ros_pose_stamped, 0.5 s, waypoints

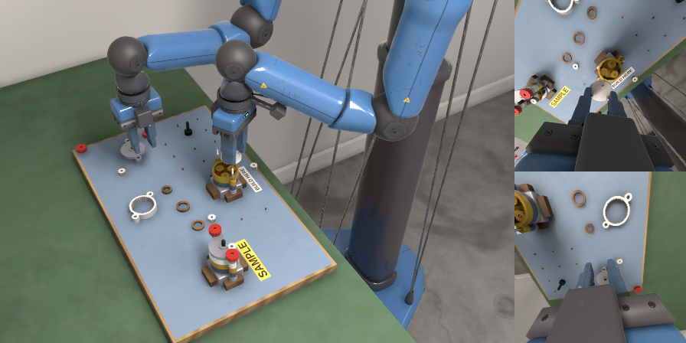R 513 -125 129, -1 1 -100, 100 4 -1, 27. L 369 30 161, 4 -1 -100, -83 -55 -3, 32. Base. Camera 779 864 1004, -35 -63 -70, -87 49 0
right_pose: {position: {x: 0.5135, y: -0.1248, z: 0.1287}, orientation: {x: -0.692, y: -0.722, z: 0.000, w: 0.005}}
right_gripper: {position: 0.0275}
left_pose: {position: {x: 0.3693, y: 0.0299, z: 0.1613}, orientation: {x: -0.880, y: 0.474, z: -0.020, w: 0.004}}
left_gripper: {position: 0.0322}
base: {forward: 0.0000, left: 0.0000, turn_left: 0.000}

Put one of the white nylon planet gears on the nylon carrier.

right_pose: {position: {x: 0.5628, y: -0.1666, z: 0.0592}, orientation: {x: -0.631, y: -0.776, z: 0.000, w: 0.001}}
left_pose: {position: {x: 0.3701, y: -0.0018, z: 0.1182}, orientation: {x: -0.866, y: 0.499, z: -0.002, w: 0.006}}
left_gripper: {position: 0.0004}
